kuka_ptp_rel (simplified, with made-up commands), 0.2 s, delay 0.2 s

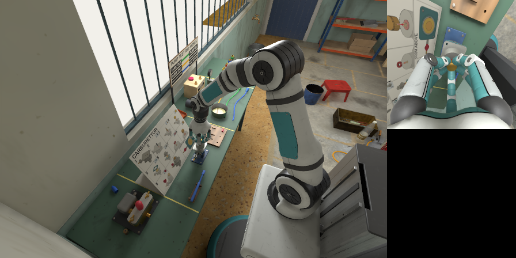R joints 28 27 114 0 39 -171, 483 -225 145, 0 0 -100, -80 60 0, 17, tips 0 -16 146, 15 -5 146, 10 14 146, -9 13 146, -15 -5 146. Torso joints 774. Base. Camera 234 391 935, 29 -62 -73, -91 -41 -1

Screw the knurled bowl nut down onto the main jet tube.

PTP_REL {A1 -0.01, A2 0.09, A3 -0.08, A4 -0.01, A5 0.00, A6 0.01}
GRIP(1.5)
